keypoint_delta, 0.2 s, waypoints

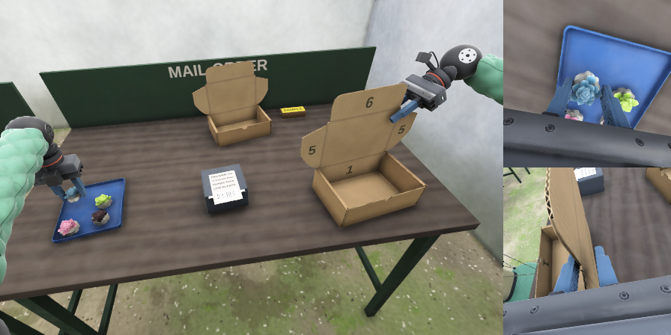R 378 385 631, -77 58 -26, -30 3 95, 24. L -530 546 503, 0 100 0, 95 0 30, 40. Base. Camera 1416, -2 67 74, 100 3 0

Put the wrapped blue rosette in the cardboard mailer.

R501499500493501522507500477 L523449498496500497504500500 B500500500
